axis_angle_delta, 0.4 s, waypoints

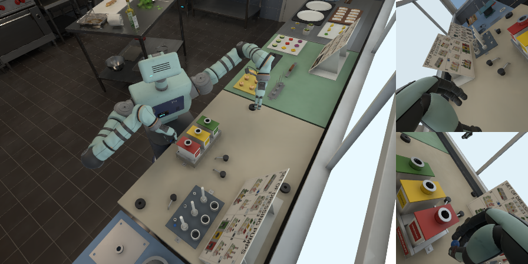R 361 -80 187, 1 -1 -100, 67 74 0, 7, tips 13 28 104, 21 48 105, 6 47 105. L 412 380 251, 0 0 -100, -82 58 0, 46, tips 13 -10 104, 20 -68 106, 5 -68 105. Base. Camera 1020 -205 1019, -59 24 -77, 45 89 -7

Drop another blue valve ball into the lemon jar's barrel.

right position: -2.3 10.8 -0.7; rotation: 0.06 0.09 0.99 7.2; gripper: 0.0; thumb: 0.1 0.9 -0.3; index: -0.1 -0.4 -0.1; middle: 0.0 -0.5 -0.2
left position: 0.0 0.1 0.0; rotation: -0.78 -0.61 -0.12 0.1; gripper: 4.6; thumb: 0.0 0.0 0.0; index: 0.0 0.0 0.0; middle: 0.0 0.0 0.0
base: 0.0 0.0 0.0
